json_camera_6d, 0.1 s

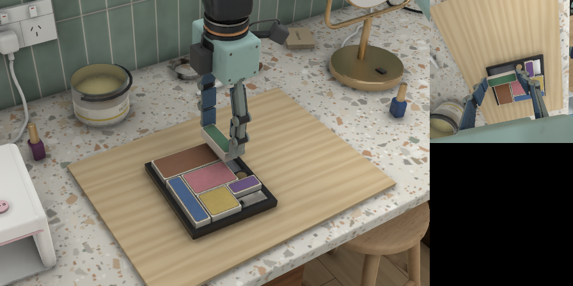R 12 -20 965, -2 77 64, 51 56 -65, 76. Camera 682, 2 -77 -64
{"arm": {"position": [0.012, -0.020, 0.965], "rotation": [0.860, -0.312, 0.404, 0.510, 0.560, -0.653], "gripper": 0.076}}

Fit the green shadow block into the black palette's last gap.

{"arm": {"position": [0.023, -0.017, 0.969], "rotation": [0.875, -0.301, 0.380, 0.485, 0.566, -0.667], "gripper": 0.070}}
